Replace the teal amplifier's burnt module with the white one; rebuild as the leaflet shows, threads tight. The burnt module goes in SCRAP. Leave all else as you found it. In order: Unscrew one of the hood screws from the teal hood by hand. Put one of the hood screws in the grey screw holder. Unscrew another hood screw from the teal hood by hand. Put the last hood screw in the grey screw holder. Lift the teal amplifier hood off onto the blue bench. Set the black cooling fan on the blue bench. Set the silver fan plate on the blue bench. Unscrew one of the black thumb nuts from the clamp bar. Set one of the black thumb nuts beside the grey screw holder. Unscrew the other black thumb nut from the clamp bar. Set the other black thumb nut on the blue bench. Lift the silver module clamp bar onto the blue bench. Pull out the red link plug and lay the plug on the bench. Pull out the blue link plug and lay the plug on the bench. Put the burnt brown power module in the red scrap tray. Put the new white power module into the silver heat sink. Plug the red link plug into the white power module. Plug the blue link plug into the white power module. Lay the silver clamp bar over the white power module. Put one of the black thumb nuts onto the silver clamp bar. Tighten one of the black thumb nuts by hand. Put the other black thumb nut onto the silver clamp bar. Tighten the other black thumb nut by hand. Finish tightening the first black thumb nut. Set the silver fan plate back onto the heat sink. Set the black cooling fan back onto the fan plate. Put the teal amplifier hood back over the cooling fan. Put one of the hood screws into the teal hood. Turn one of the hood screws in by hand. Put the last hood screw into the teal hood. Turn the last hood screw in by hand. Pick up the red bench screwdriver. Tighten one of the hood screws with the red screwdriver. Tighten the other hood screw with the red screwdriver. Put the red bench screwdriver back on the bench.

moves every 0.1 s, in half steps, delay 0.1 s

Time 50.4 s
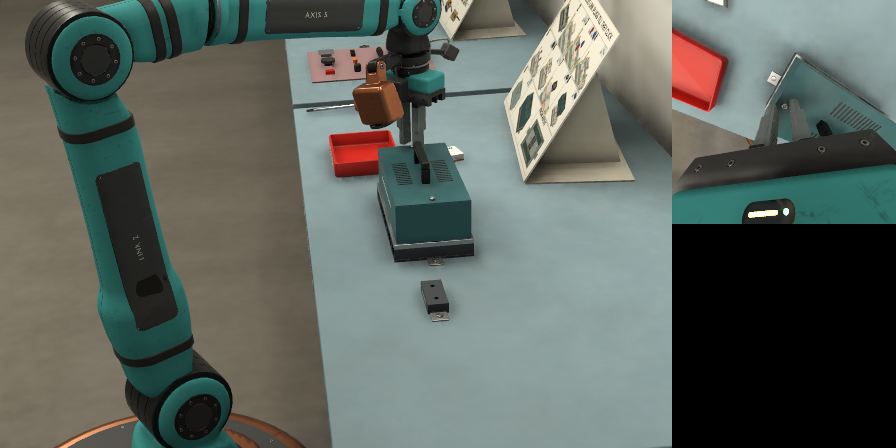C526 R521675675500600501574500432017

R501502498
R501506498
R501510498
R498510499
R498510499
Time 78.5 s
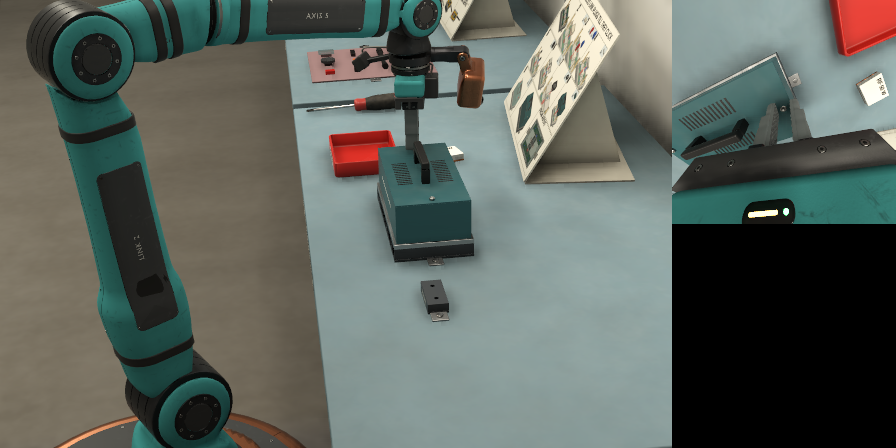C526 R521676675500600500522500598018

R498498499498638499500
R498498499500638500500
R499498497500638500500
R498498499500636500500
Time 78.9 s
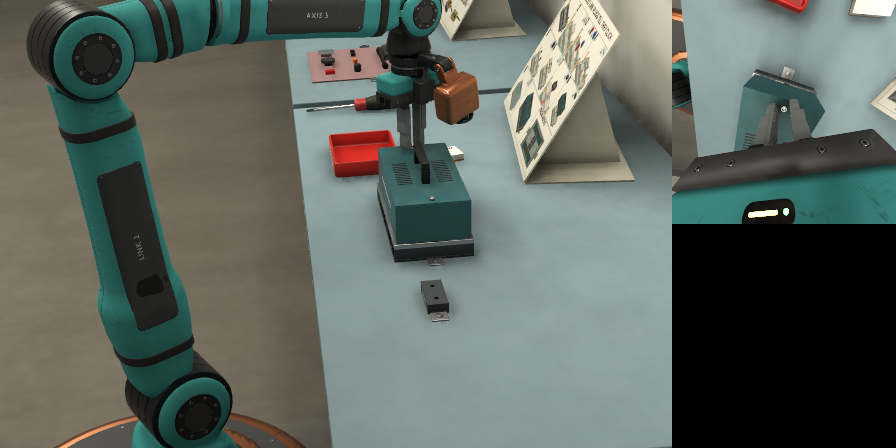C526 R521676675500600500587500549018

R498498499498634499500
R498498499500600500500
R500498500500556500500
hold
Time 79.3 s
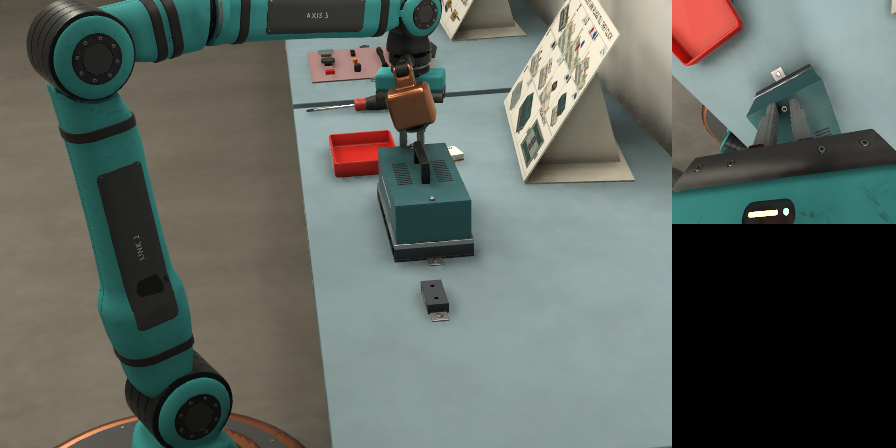C526 R521676675500600499597500474018

hold
hold
R499498497500500500482
hold
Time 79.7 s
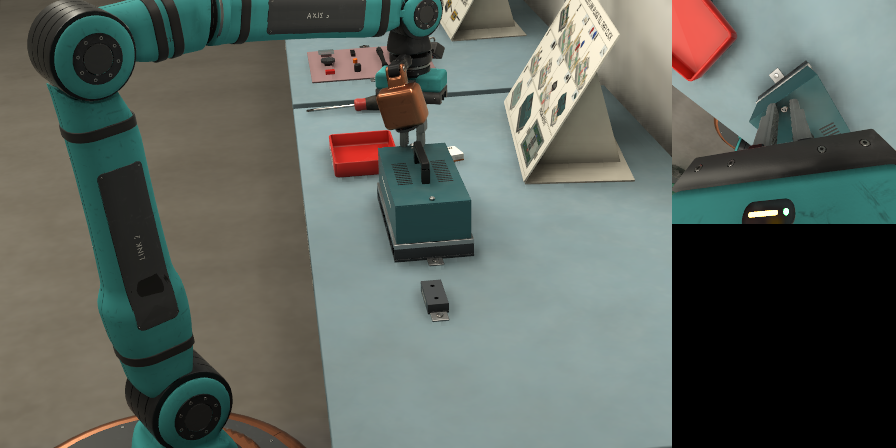C526 R521676675500600500594500466018

hold
hold
R498498499500482500500
R498498499500440500500
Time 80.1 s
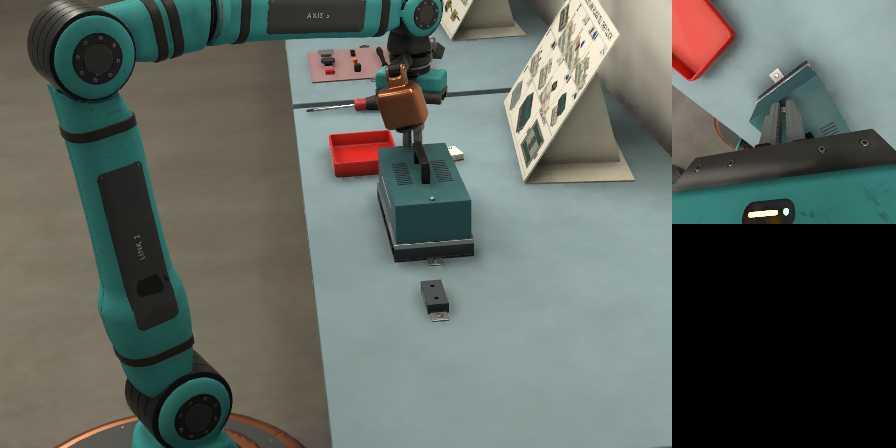C526 R521676675500600500594500466008

R498498499500398500500
R498498499500370500500
R499498497500364500500
R499496497500362500500
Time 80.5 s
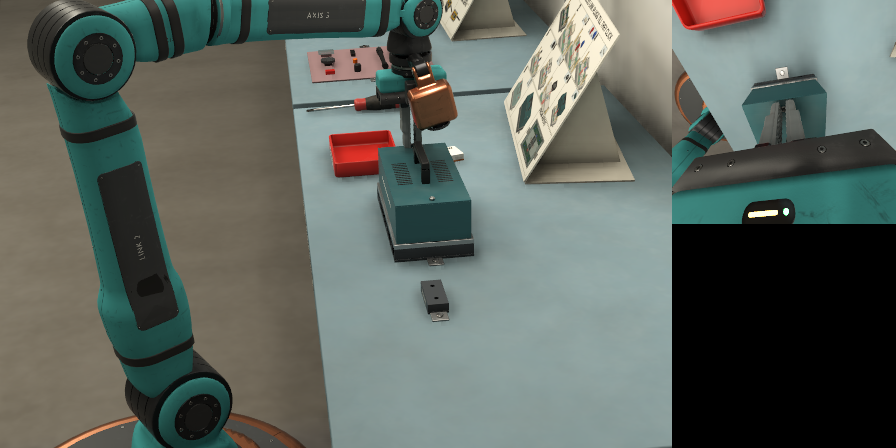C526 R521676675500600499597501524008

R499496497500362500500
R501498498500362500500
R501498498502362501500
R500496500502362501500
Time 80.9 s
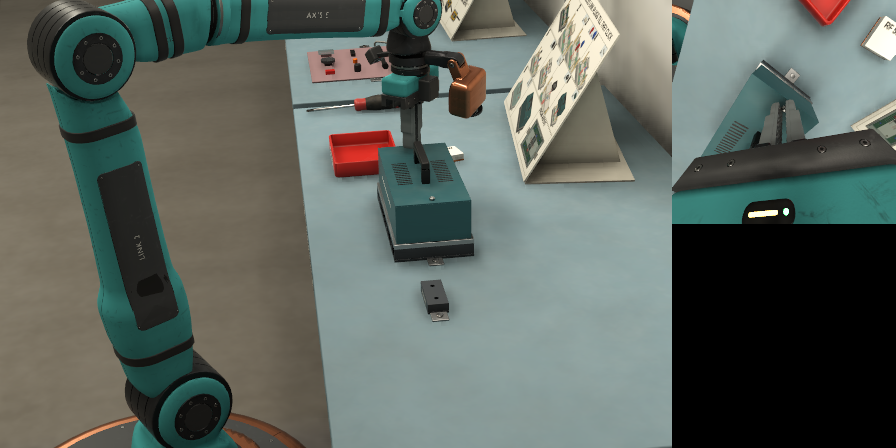C526 R521676675499600499548501588008

R500496500503362499500
R500498500503362499500
R500498500503362499500
R500498500502362501500
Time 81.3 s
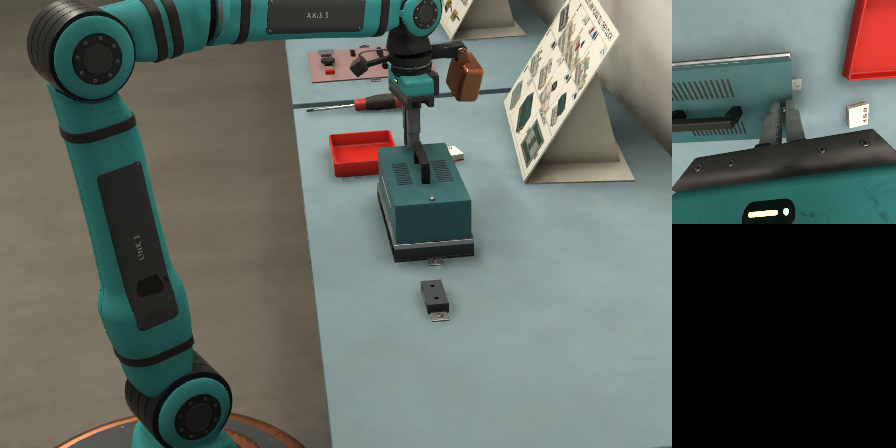C526 R521675675500600499468501595008

R500498500502362501500
R500498500502364501500
R499498502502364501500
R499498502502362501500
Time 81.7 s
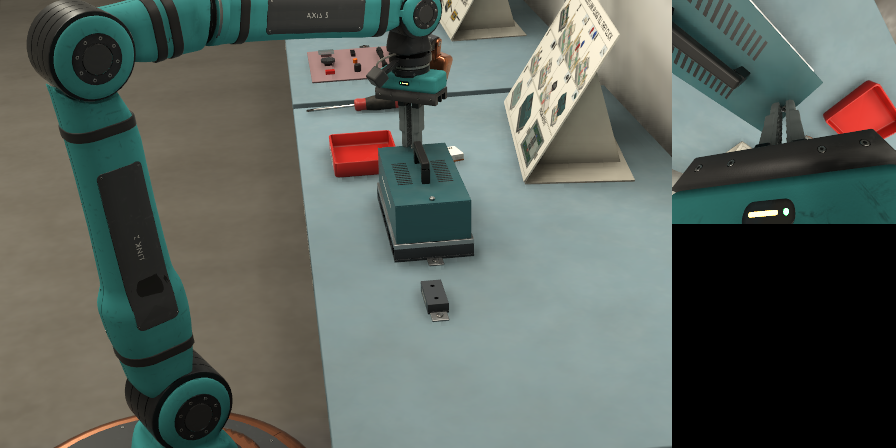C526 R521675675500600499409500541008

R499498502502362501500
R499498502502362501500
R499498502502362501500
R497498501499362502500
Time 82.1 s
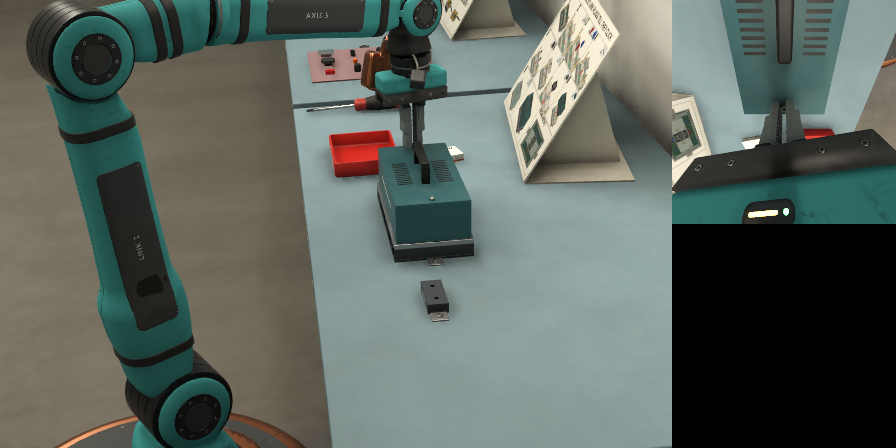C526 R521675675500600500408500460008

R497498501499362502500
R497498501499362502500
R497498501499362502500
R497498501500362500500
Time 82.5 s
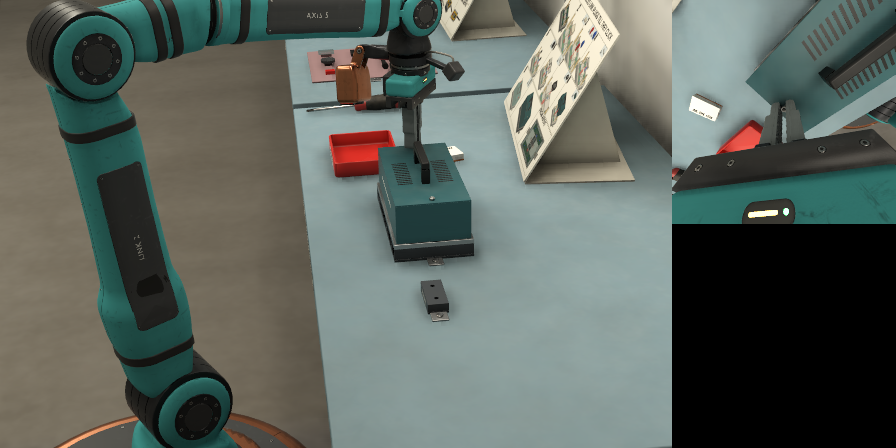C526 R521675675500600499467500405008

R497496501500380500500
R497494501500422500500
R498492499
hold
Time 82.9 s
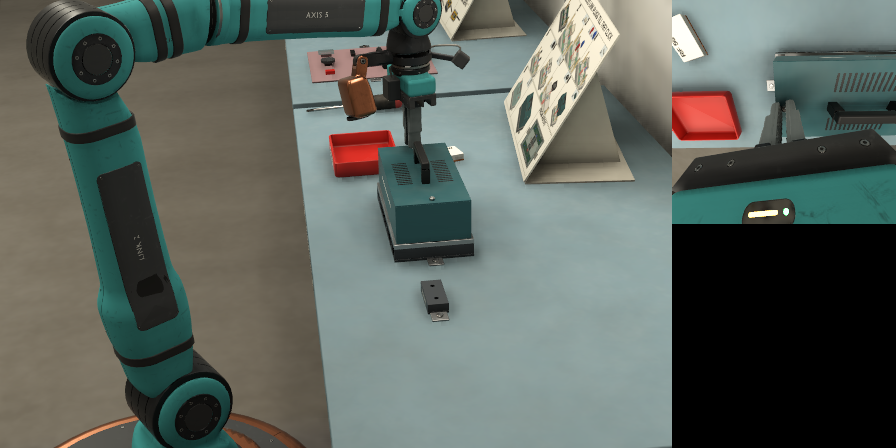C526 R521675675500600500530499405008

hold
hold
R498474499
R497452497
R498434484
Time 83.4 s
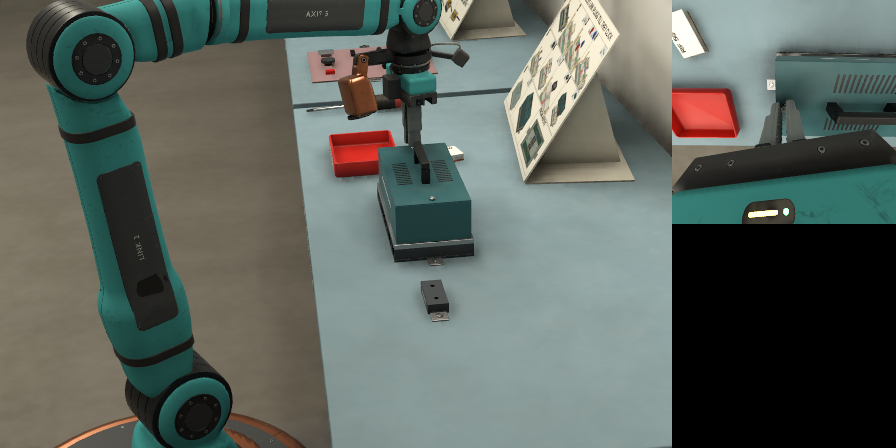C526 R521674675500600499531499405008

R499436467500504500500
R500450450500528500500
R500466436500558500500
R498482425500590500500
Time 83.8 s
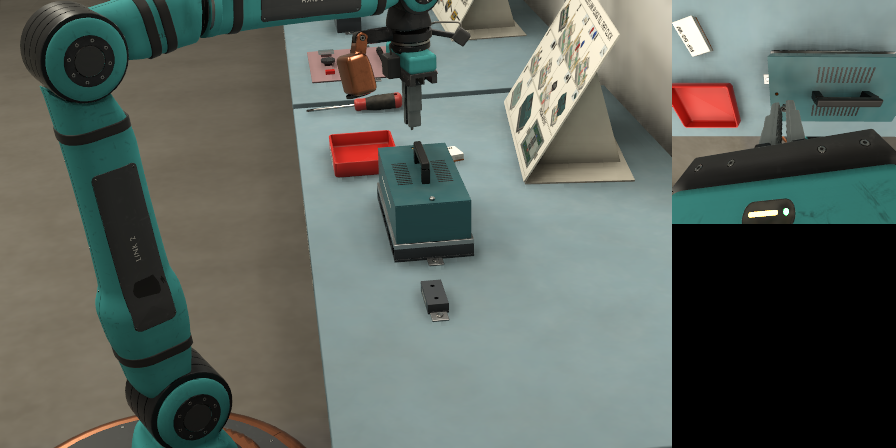C526 R521664671500600500528500404008

R499490412500612500500
R501496400500626500500
R501498389498630499500
R500502382498630499500
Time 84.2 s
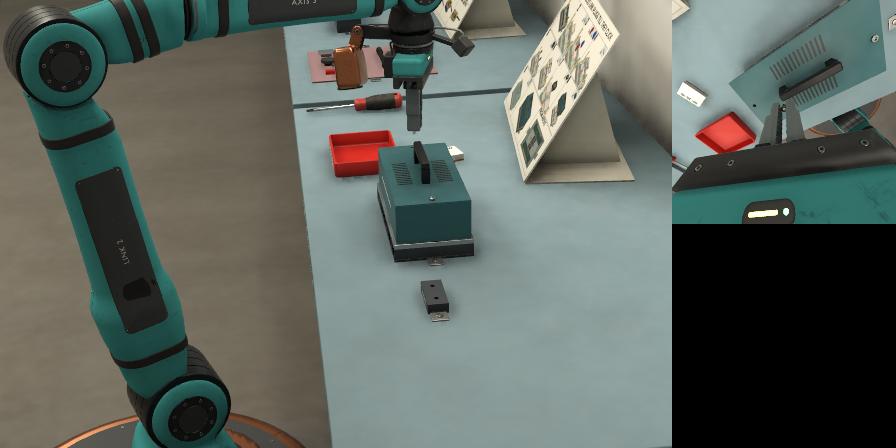C526 R521661657500600500468500405008

R499504377498630499500
R500504376499630497500
R500504376498630499500
R500504376498630499500
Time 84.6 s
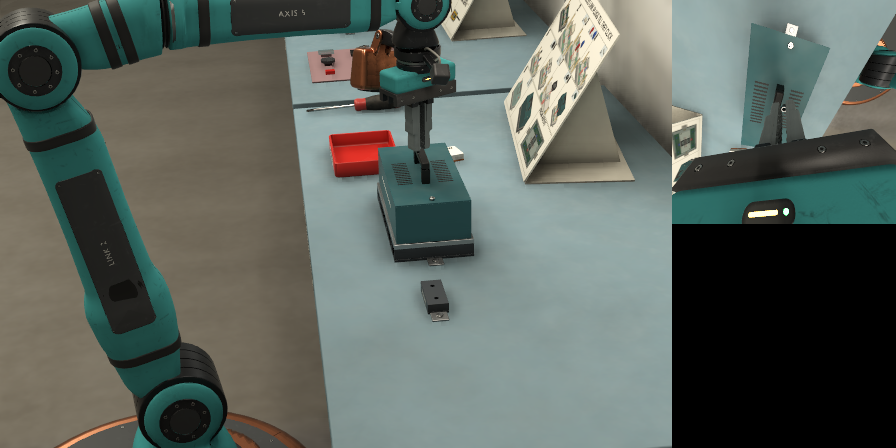C526 R521662636500600500410500456008

R502504376498630499500
R501504378498630499500
R501506384496630498500
R500510395496630498500
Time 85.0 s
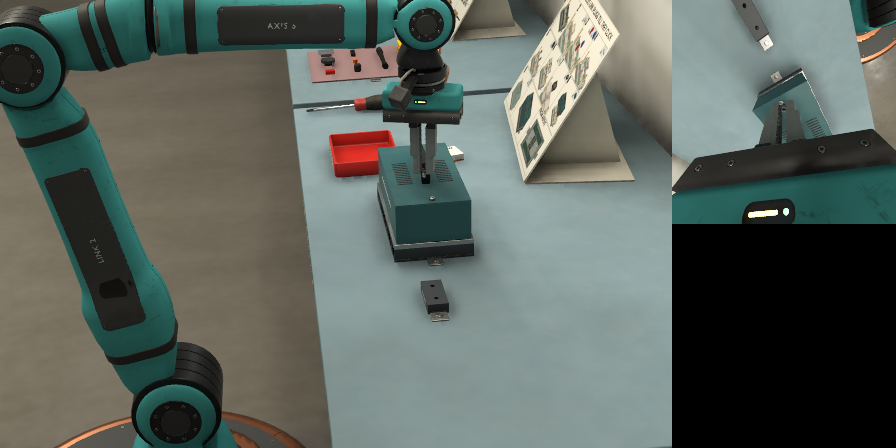C526 R522663615499600501405499532008

R500514406496626498500
R499518419498602499500
R498526429498570499500
R498544445498536499500
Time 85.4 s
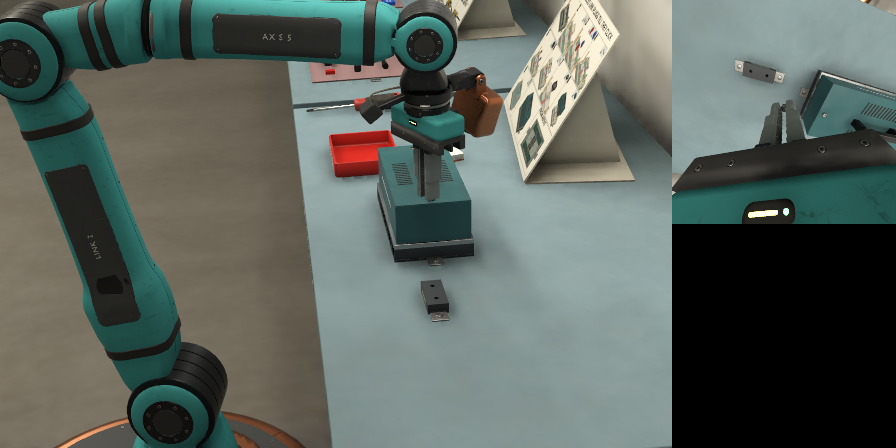C526 R522666598500600500452500588008

R500562461
R498576479
R500580491
R499570497500500500500
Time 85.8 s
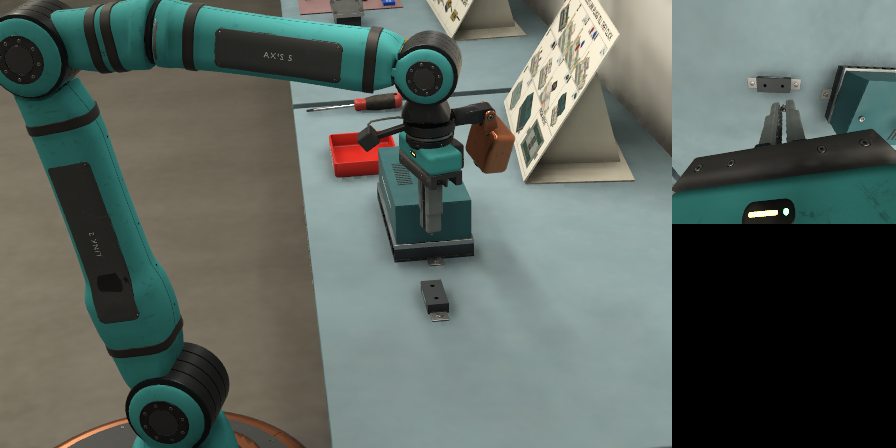C526 R522675590500600500467500594008

R498554499
R498534499
R497520501
hold
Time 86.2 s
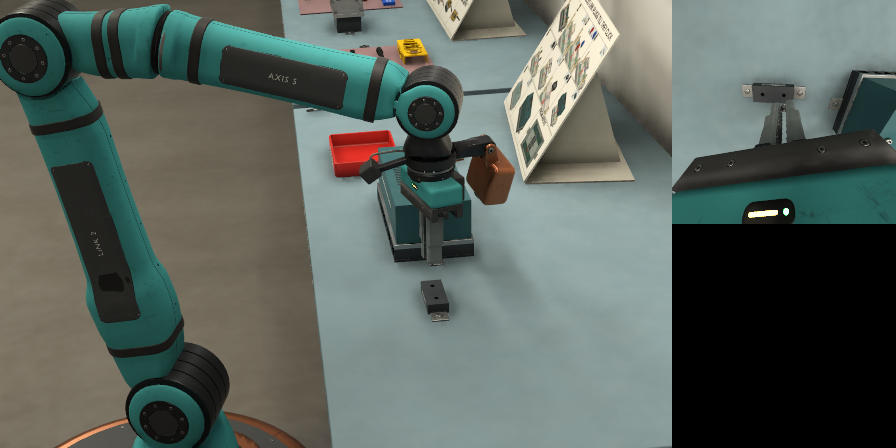C526 R522686590500600500467500594008

hold
hold
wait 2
R498510499
R498522499
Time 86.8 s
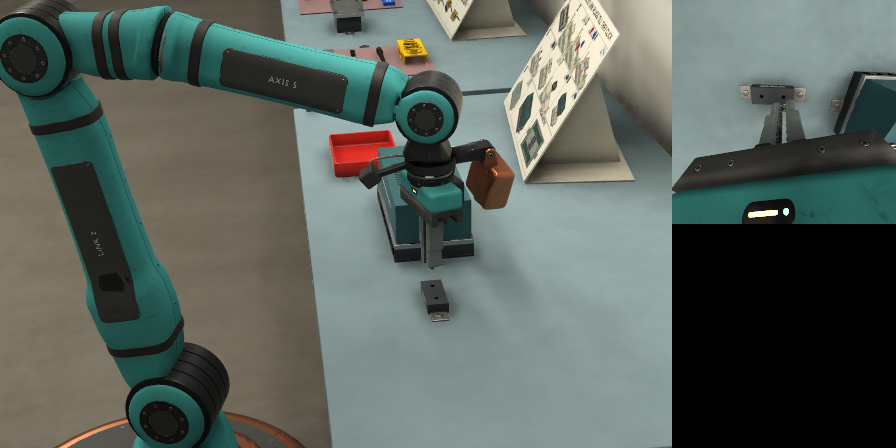C526 R522687590500600500467500594008

R499530497
R499528497
R498518499
hold
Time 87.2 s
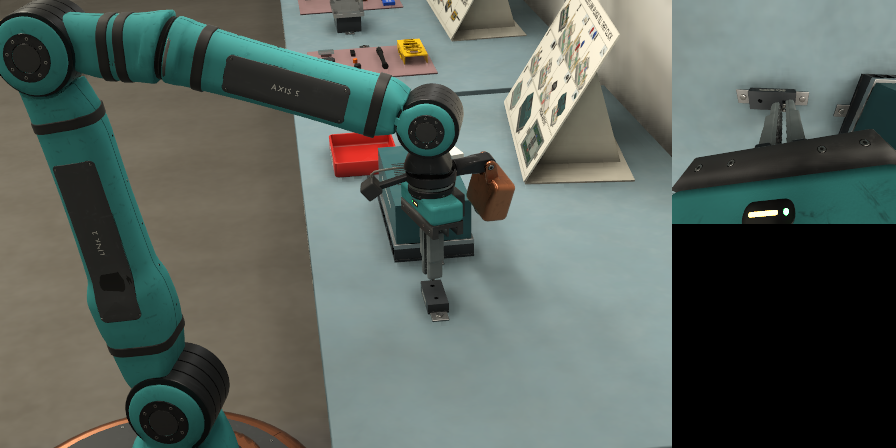C526 R522692589500600500467500594008

hold
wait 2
R498502499
R498506499501500498500
R498510499
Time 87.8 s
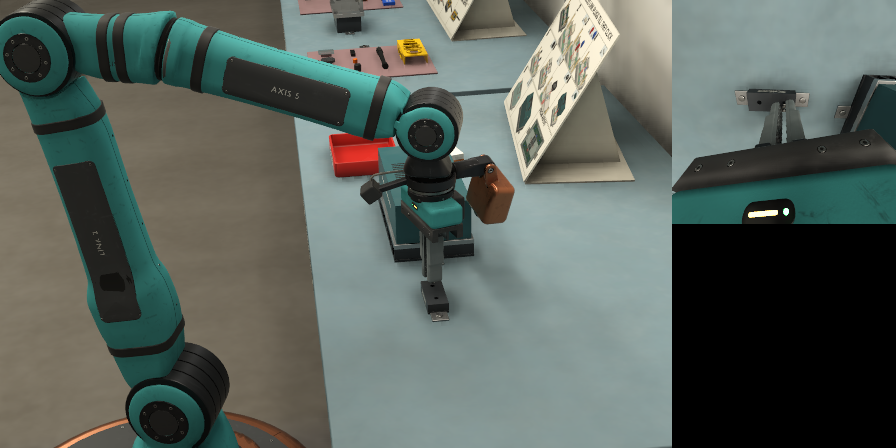C526 R522693590500600500467500594008

R498510499
R498510499
R500510500
hold
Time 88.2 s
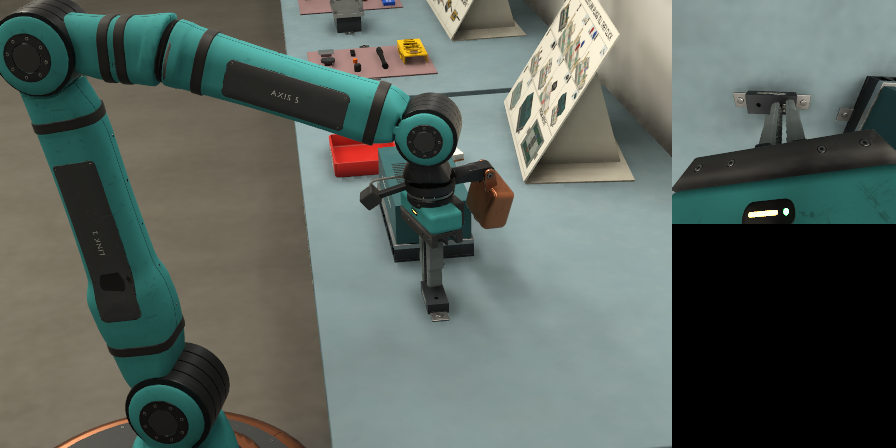C526 R522695589500600500467500594008

hold
hold
R497498501500500500510
hold
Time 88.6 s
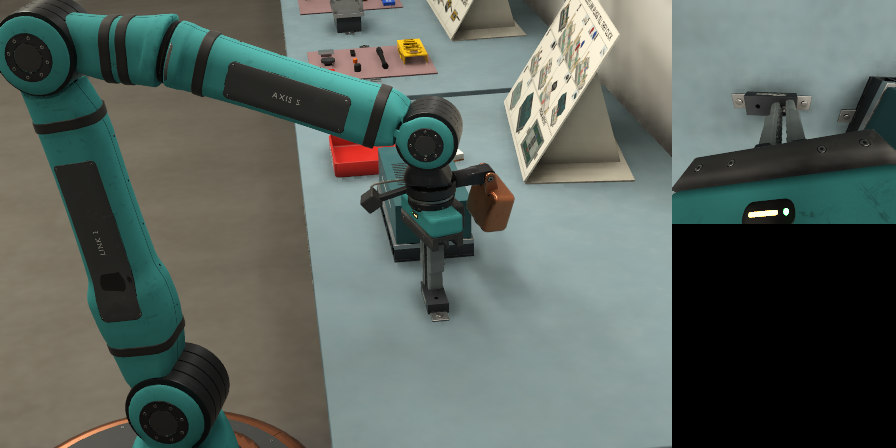C526 R522696590500600500467500594008

hold
hold
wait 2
R499476502
R498456504500502500500
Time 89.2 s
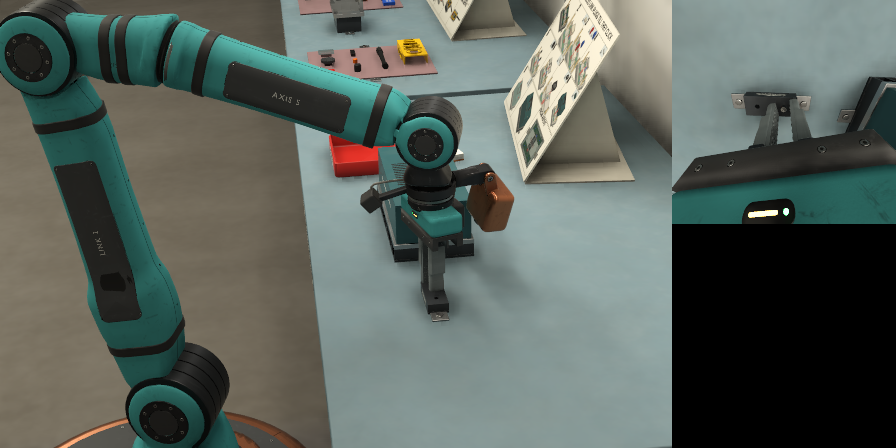C526 R522696590500600500467500594018

R500440515500512500500
R499444526500528500500
R502454531500562500500
R500464530500592500500
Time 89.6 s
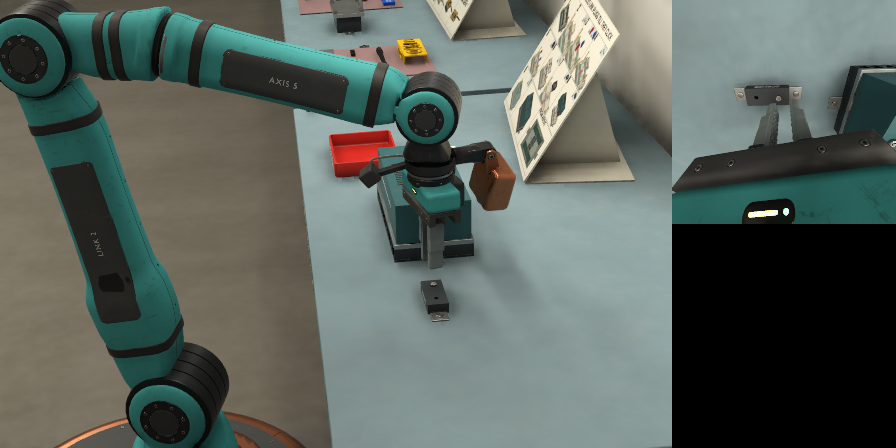C526 R522687593500600500476500597018

R500470529500616500500
R502470531500624500500
R502470536501628498500
R500468539501628498500
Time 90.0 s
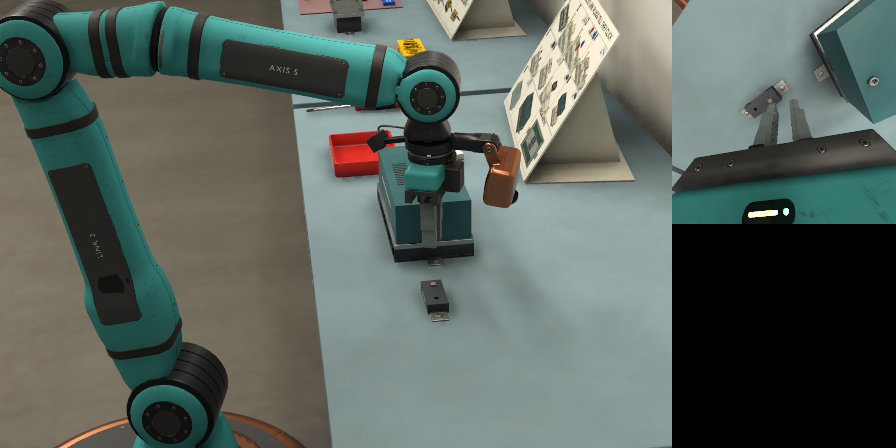C526 R523682598500600500542500591018

R501466542501628498500
R501466542500626500500
R502468545502626501500
R500468544502626501500
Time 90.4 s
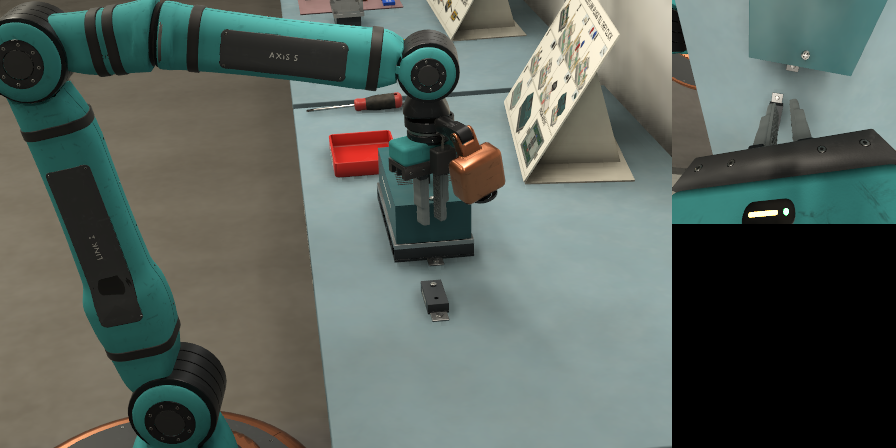C526 R523676605501600500593500537018

R501468542502628501500
R502470540500628500500
R502474536500628500500
R503478534500626500500
